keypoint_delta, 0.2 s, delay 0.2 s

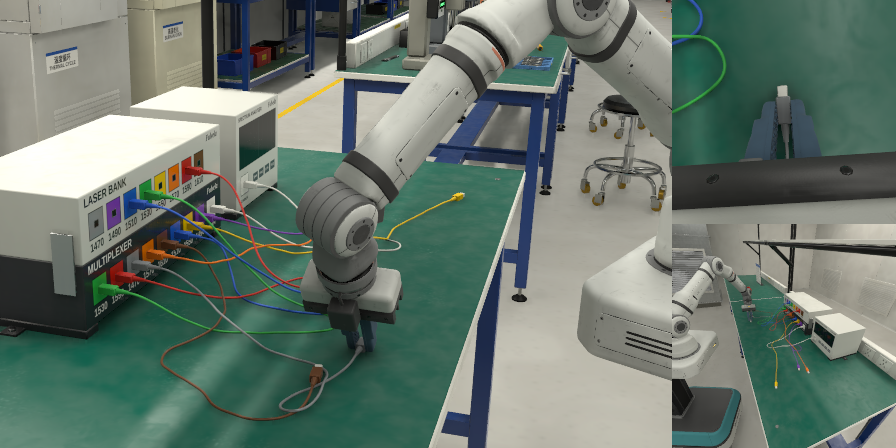R 45 505 1052, 16 87 47, 95 -1 -31, 11. Base. Camera 521, 1 32 95, 100 -3 0

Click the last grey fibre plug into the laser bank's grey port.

R486453499486500497467500512
